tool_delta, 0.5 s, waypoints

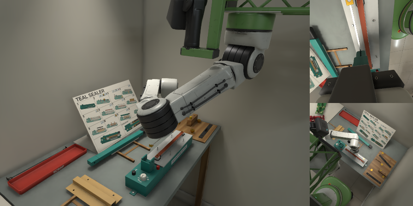R 72 488 847, 0 100 0, 84 0 -55, 2. Base. Camera 617, 1 37 93, 100 -3 0

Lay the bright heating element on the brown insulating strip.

R512523532500500498498 B500500500
